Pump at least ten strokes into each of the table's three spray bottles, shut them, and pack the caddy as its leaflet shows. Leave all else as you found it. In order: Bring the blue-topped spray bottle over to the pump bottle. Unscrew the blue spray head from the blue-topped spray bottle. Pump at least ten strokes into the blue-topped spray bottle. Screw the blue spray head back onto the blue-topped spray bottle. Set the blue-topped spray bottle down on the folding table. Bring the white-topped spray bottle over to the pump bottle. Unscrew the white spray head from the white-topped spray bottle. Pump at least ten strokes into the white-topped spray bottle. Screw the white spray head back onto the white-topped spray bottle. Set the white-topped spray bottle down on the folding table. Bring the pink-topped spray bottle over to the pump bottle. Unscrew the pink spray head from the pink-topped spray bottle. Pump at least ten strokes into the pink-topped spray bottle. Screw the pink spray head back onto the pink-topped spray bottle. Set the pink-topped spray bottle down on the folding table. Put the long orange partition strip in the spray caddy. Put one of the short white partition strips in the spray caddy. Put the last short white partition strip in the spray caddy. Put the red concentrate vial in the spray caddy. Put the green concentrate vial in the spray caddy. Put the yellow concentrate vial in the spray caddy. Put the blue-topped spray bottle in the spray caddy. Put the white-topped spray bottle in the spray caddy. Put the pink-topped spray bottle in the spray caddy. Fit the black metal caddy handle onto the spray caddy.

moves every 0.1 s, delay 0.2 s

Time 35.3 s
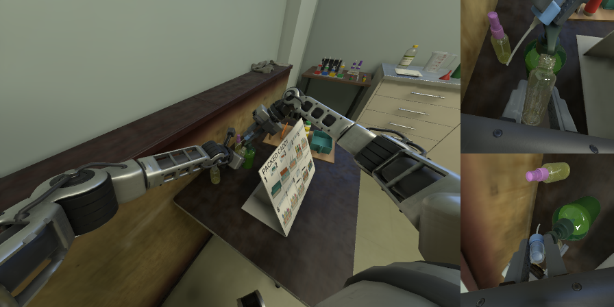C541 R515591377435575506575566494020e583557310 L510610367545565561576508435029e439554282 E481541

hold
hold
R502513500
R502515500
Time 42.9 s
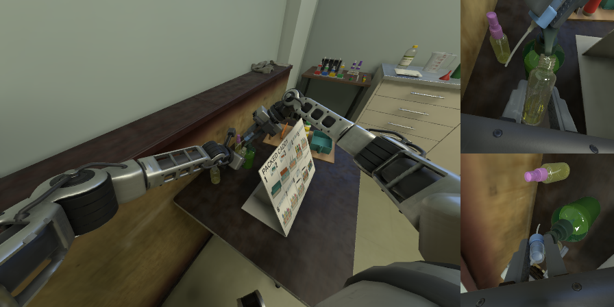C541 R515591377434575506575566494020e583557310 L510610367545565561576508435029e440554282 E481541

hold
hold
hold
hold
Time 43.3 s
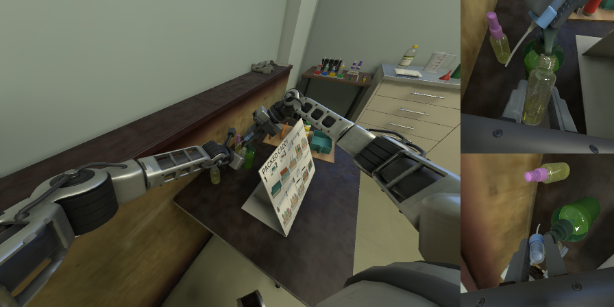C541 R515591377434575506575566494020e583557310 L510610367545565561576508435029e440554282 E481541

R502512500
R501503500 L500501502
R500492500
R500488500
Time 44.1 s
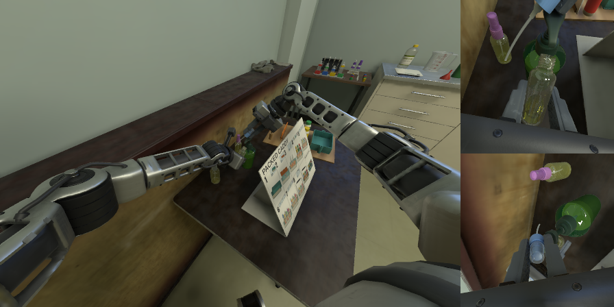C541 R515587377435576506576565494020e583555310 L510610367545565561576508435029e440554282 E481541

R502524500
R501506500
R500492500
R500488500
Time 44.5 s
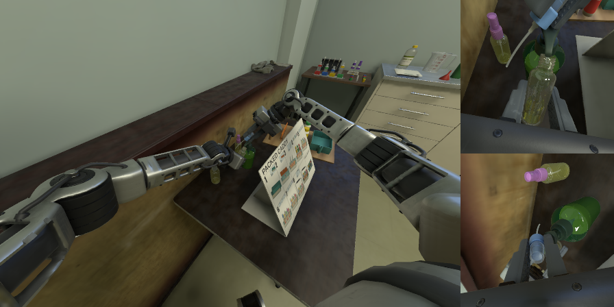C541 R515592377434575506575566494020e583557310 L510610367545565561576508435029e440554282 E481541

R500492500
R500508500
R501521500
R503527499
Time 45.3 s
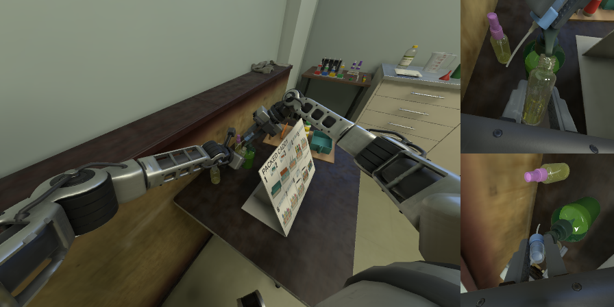C541 R515592377434575506575566494020e583557310 L510610367545565561576508435029e440554282 E481541

R499492500
R501508500
R502520500
R503527499
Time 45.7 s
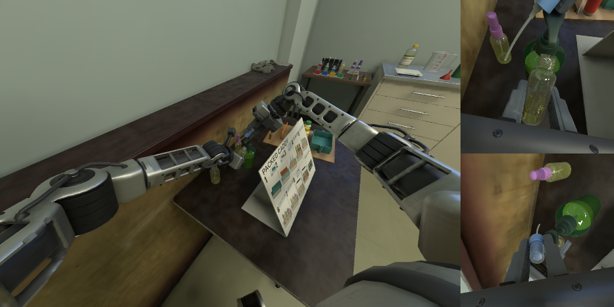C541 R515587377435576506576565494020e583555310 L510610367545565561576508435029e440554282 E481541

R503524500
R501507500
R500492500
R500487500
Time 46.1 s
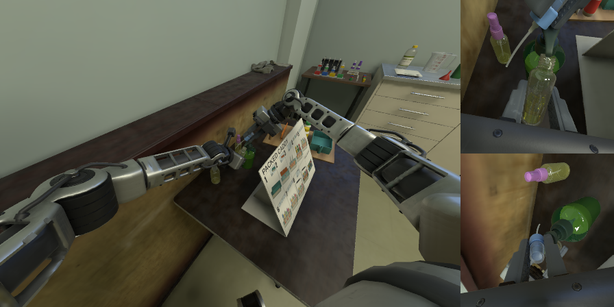C541 R515592377434575506575566494020e583557310 L510610367545565561576508435029e440554282 E481541

R500492500
R501508500
R502520500
R502527499
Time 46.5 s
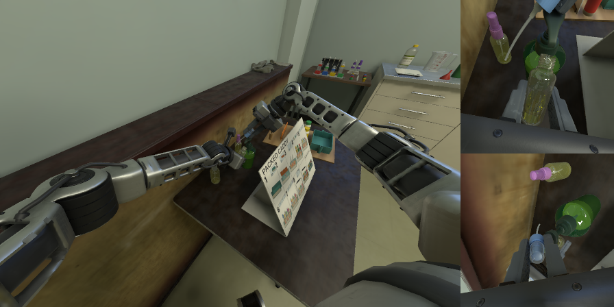C541 R515587377435576506576565494020e583555310 L510610367545565561576508435029e440554282 E481541

R502524500 L500501501
R501506500
R500492500
R500487500
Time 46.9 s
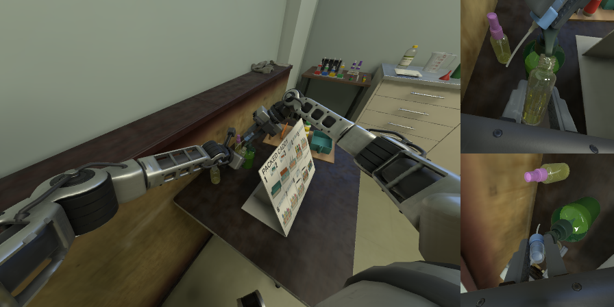C541 R515592377434575506575566494020e583557310 L510610367545565561576508435029e440554282 E481541

R500492500
R500508500
R501520500
R502524499
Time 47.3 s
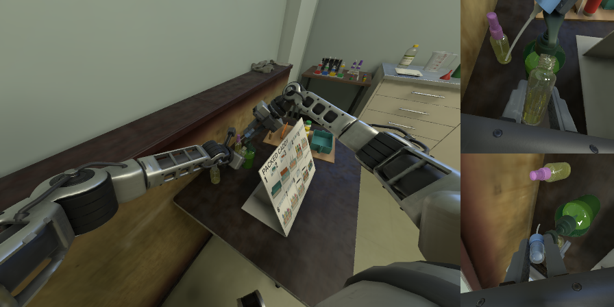C541 R515587377435576506576565494020e583555310 L510610367545565561576508435029e440554282 E481541

R502521500
R502516499
hold
hold
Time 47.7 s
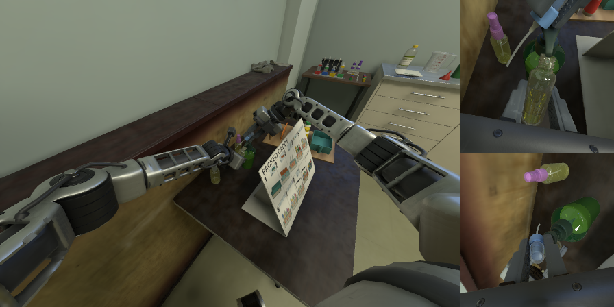C541 R515591377434575506575566494020e584557310 L510610367545565561576508435029e440554282 E481541

hold
hold
hold
hold
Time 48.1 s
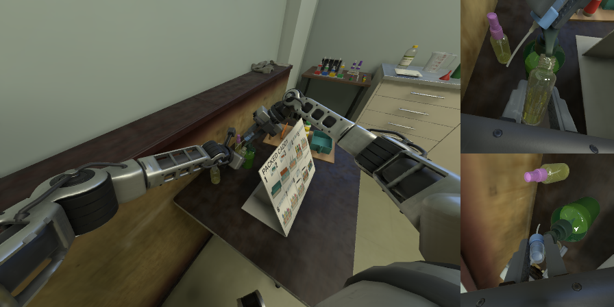C541 R516591377434575506575566494020e584557310 L510610367545565561576508435029e440554282 E481541

hold
hold
hold
hold
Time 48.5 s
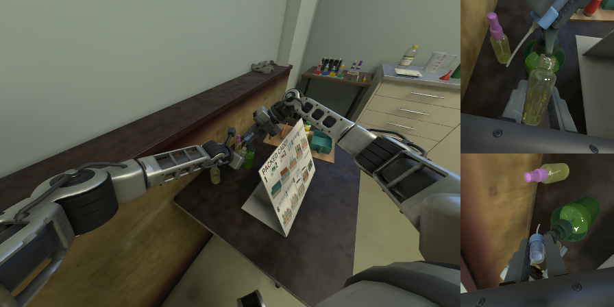C541 R515591377434575506575566494020e584557310 L510610367545565561576508435029e440554282 E481541

hold
hold
hold
R501512499 L499500500e497495501
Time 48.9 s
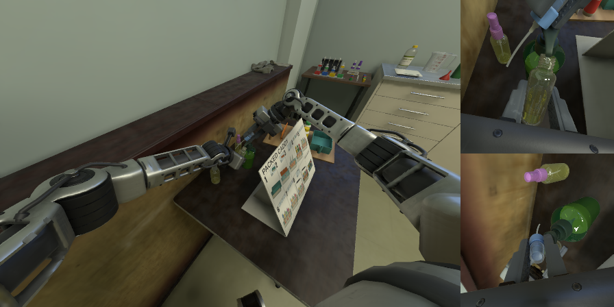C541 R515591377434575506575566494020e584557310 L510610367545565561576508435029e440554282 E481541

R501505500 L491496493
R500494500 L483492485499501500500
R499481499 L480488481499502500500
R498471498500499499500 L480484479499503500500
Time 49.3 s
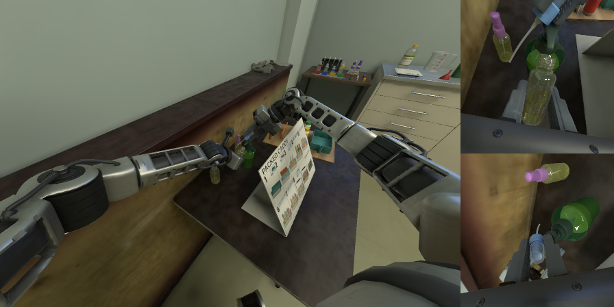C541 R515590377435575506575566494020e583557310 L507608365545565561576508435029e436552282 E481541

R494464488504493500500 L480478475498508499500
R490461477508486500500 L479472471497513498500
R487463468511481500500 L480469470497515497500
R485465464512478500500 L480468470497515496500
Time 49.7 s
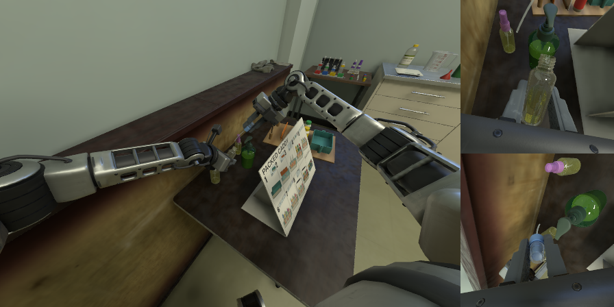C541 R513577373435576504576565502020e584552310 L498600354551566556570506429029e420547279 E481541

R485465463513477500500 L480467470498515496500
R485465463513477501500 L480468470499516495500
R485466463513477502500 L481467470500516495500
R484466463513477503500 L481467470500515494500
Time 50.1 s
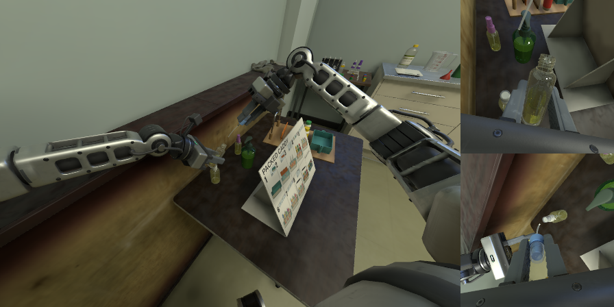C541 R507561357435576498570561539020e588548310 L489586341565564541553501415029e403539271 E481541

R484466462513477503500 L480467469500515493500
R484465462513478503500 L480468470501515493500
R484466463512478504500 L484472476502512494500
R485469465512478504500 L488479482501509495500
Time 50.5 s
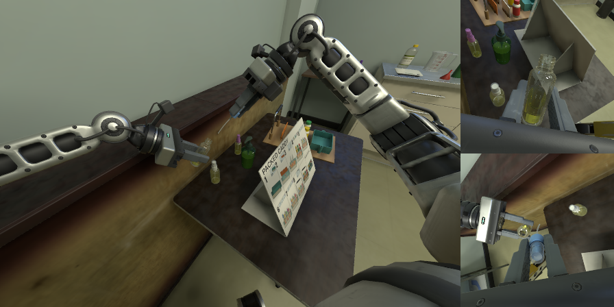C541 R500546341434575490548551571020e587545311 L480571328578558526533498406029e391540261 E481541

R484480471510483503500 L494489490500505497500
R484492479506489502500
R490498490503495502500
R497500497501498501500
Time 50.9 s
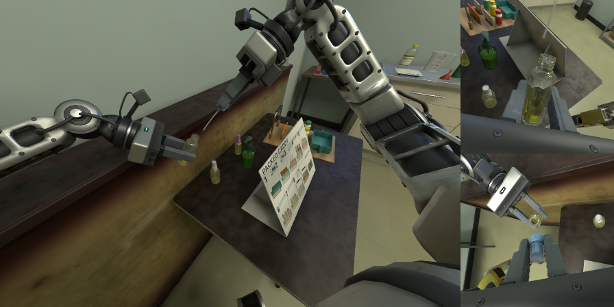C541 R493535327434574484523539589020e581542315 L476564322583553518523498403029e386542255 E481541

hold
hold
hold
hold
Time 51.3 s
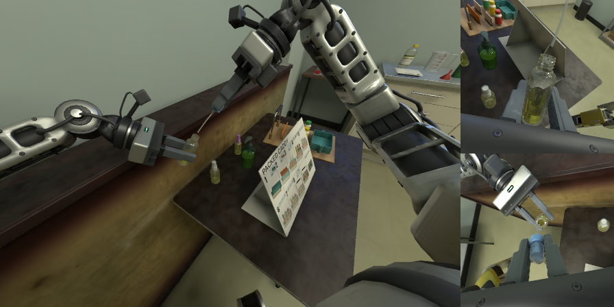C541 R492535325434573483519538590020e579542316 L476564322583553518523497403029e386542255 E481541

hold
hold
R497504500
R494509499
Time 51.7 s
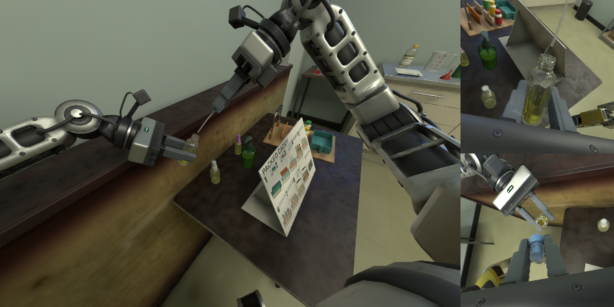C541 R492535325434573483519538590020e579542315 L476564322583553518523497403029e386542255 E481541

R491512498
R490513498
R489515498
R488516498
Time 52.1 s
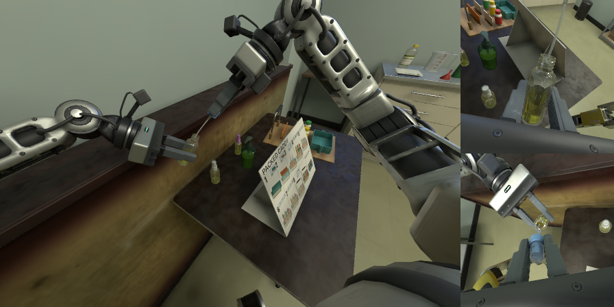C541 R489539324434573483520538590020e578543316 L476564322583553518523497403029e386542255 E481541

R488516499
R489515499
R491512498
R493511498
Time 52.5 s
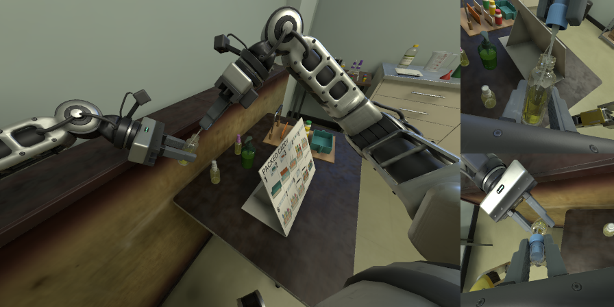C541 R484545324434573483519538590020e576547316 L476564322583553518523497403029e386542255 E481541

R495508499
R496506499
R497504499
R498503499
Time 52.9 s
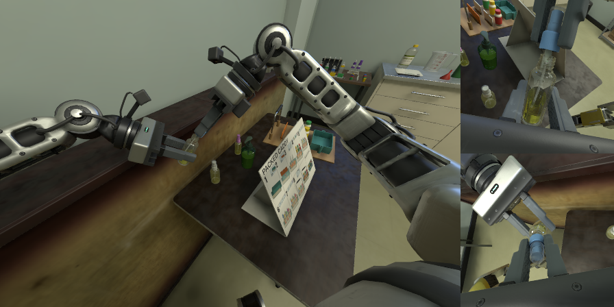C541 R481550323434573483519538590020e575549316 L476564322583553518523497403029e386542255 E481541

R498501500
R497499500
R496497499
R496498499
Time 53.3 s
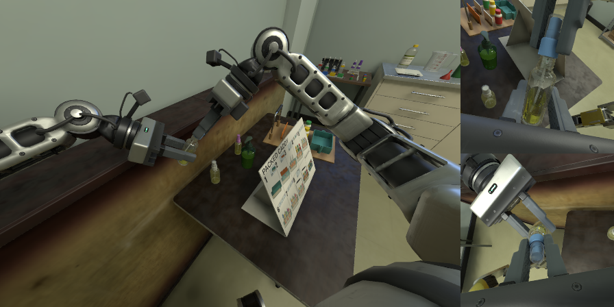C541 R480551323434573483519538590020e574550316 L476564322583553518523497403029e386542255 E481541

R496499499
R496499499500500499500 L501500500500500500500
R496501499500500496500
R497503499501500494500
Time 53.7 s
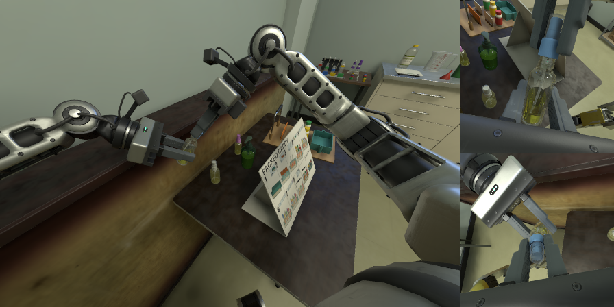C541 R479550323435574483520538590020e573549316 L475564322583552518523497403029e386542254 E481541

R498503499502500493500
R499503500502500493500
R500503500501500492500
R500503500501500493500
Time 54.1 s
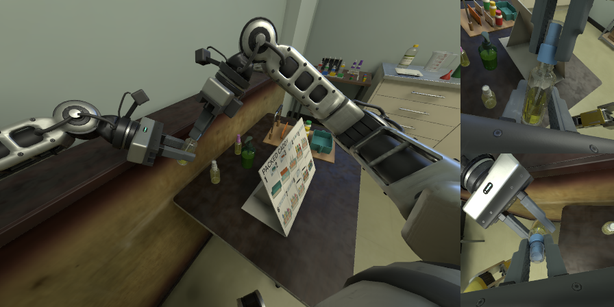C541 R478551322443581485523534591020e570546318 L476564322583552519523497403029e386542254 E481541

R500502500501500496500
hold
hold
hold
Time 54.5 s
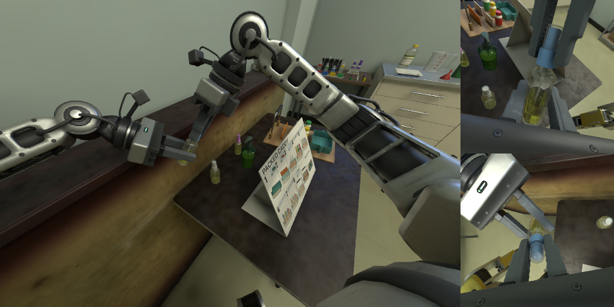C541 R478552322449585486526531592020e566544319 L476564322584552519523497403029e386542254 E481541

hold
hold
hold
R500501500491515496500
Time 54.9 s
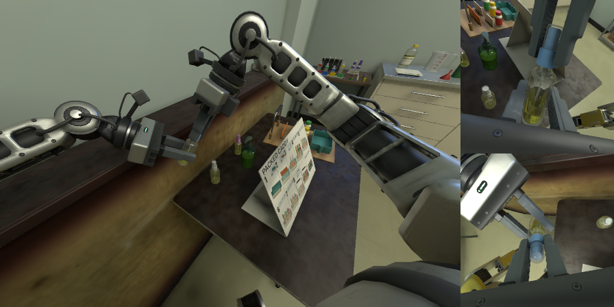C541 R478552322449585486526531592020e566544319 L476564322584552519523497403029e386542254 E481541

R501500500482530494500
R501500500477538493500
R500500500475541492500 L500500500
R500500501475543492500e502492501
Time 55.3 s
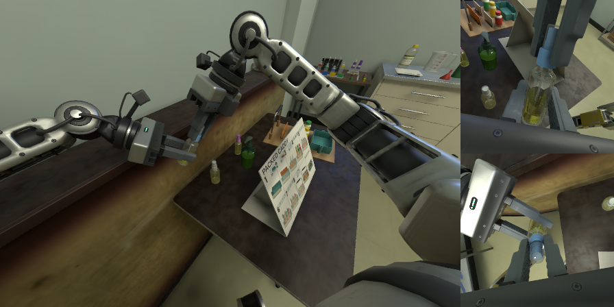C541 R478552322449585486552544573020e567543319 L476564322583552518523497403029e386542254 E481541

R500501500475543492500
R501500500474543493500
R501500500474543493500
R500501500475543492500
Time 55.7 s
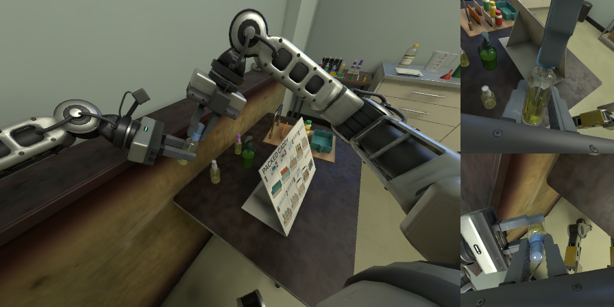C541 R479551324449585486585552506020e568540320 L477562323584552518523497403029e387541256 E481541

R500501500475543492500
R500500500474543492500
R501500501474543492500
R501501500474543492500
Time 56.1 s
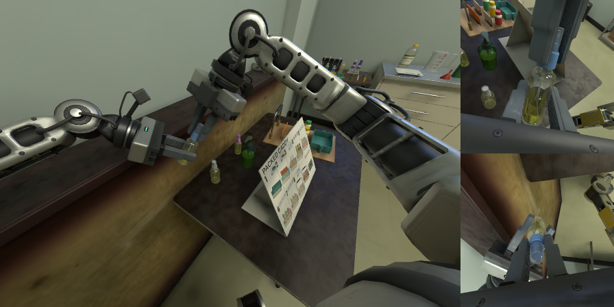C541 R478552322449585486570531436020e569540319 L476563322583552518523497403029e386542255 E481541

R500501500475543492500
R500500500475543492500
R501500500474543492500
R501501500474543493500
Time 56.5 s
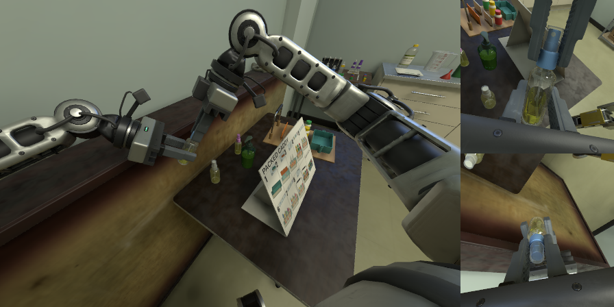C541 R478552322449585486515493401020e569538319 L476563322583552518523497403029e386542255 E481541

R501501500475543493500
R500500500475543492500
R500500500474543492500
R500501500474543492500
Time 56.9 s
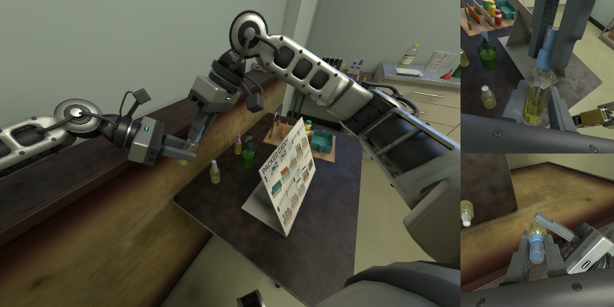C541 R478552322449585486452458423020e570537319 L476563322583552518523498403029e386542255 E481541

R501501500474543492500
R501500499475543492500
R500500499475543492500
R500500499474542493500
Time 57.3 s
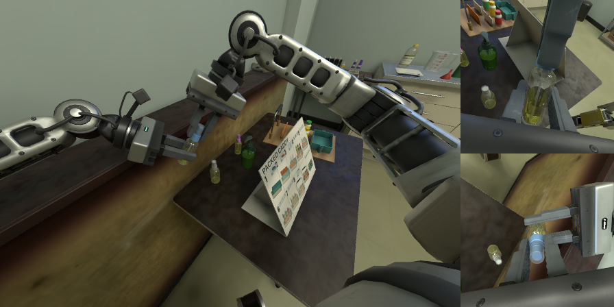C541 R478552323449585486416448488020e571535319 L476563322583552518523497403029e386542255 E481541

R500500500474543493500
R500500500474543492500
R500500499475542492500
R500500500477539493500
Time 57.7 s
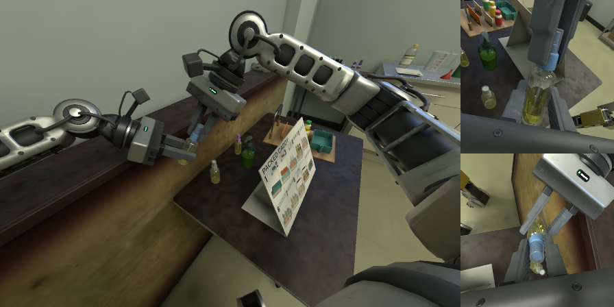C541 R478552322449585486427466560020e572533319 L476563322583552518523498403029e386542255 E481541

R500500500479534494500
R500500500487521496500
hold
hold
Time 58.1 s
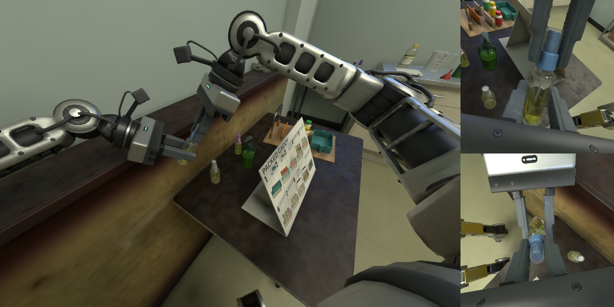C541 R478552322449585485469498595020e572531319 L476563322583552519523497403029e386542255 E481541

R500500500500500499500
hold
hold
hold
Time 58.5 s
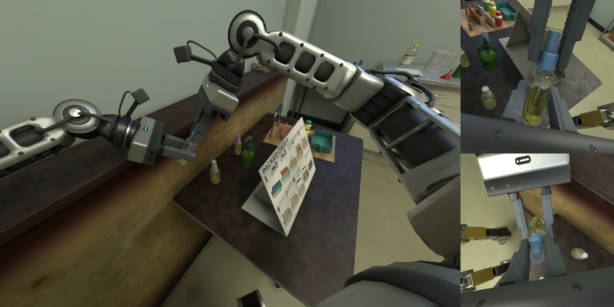C541 R478552322450585486472499596020e572531319 L476563322584552519523497403029e386542254 E481541

hold
R500500500500500500513
hold
hold
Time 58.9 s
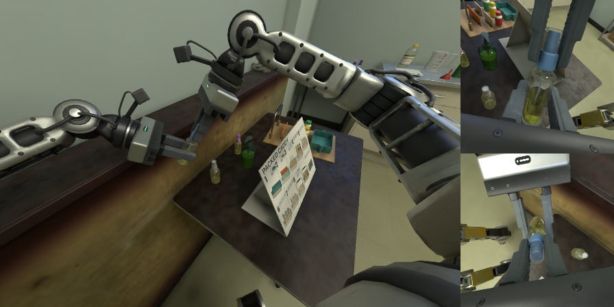C541 R478552322450585486472499596023e572531319 L476563322584552519523497403029e386542254 E481541

hold
R500500500504494501500
R500500500512480503500
R501501500519467505500e500501500
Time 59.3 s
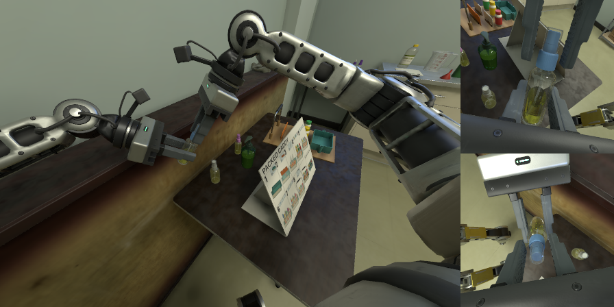C541 R478552322450585486471499596033e572531319 L476563322583552518523497403029e386542255 E481541

R500500500524460507500
R500500500526457507500
R500500499526456507500
R500500500526455507500
